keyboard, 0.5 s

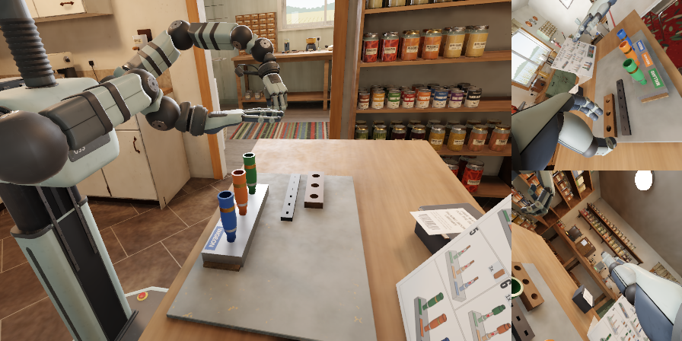R -25 234 604, 56 82 6, 82 -57 7, 25, tips 47 87 63, 22 120 81, 4 129 86, -14 119 86. L 39 242 853, 0 100 0, -37 0 93, 39, tips 12 -13 104, 20 -65 105, 5 -65 105, -9 -34 55. Base. Camera 460, -3 45 89, 100 8 0

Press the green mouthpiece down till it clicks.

esc
